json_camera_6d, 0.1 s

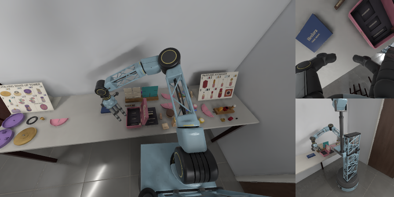R -306 104 878, 0 63 77, 78 48 -40, 45, tips 0 -36 158, 30 123 158, 0 33 160, -30 125 157. Base. Camera 1704, 0 -63 -78
{"arm": {"position": [-0.306, 0.104, 0.878], "rotation": [0.626, -0.605, 0.492, 0.779, 0.484, -0.398], "gripper": 0.045, "thumb": [0.000, -0.036, 0.158], "index": [0.030, 0.123, 0.158], "middle": [0.000, 0.033, 0.160], "ring": [-0.030, 0.125, 0.157]}, "base": [0.000, 0.000, 0.000]}

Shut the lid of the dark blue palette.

{"arm": {"position": [-0.303, 0.102, 0.870], "rotation": [0.626, -0.605, 0.491, 0.780, 0.483, -0.399], "gripper": 0.046, "thumb": [0.000, -0.036, 0.159], "index": [0.030, 0.125, 0.157], "middle": [0.000, 0.033, 0.160], "ring": [-0.030, 0.124, 0.157]}, "base": [0.000, 0.000, 0.000]}
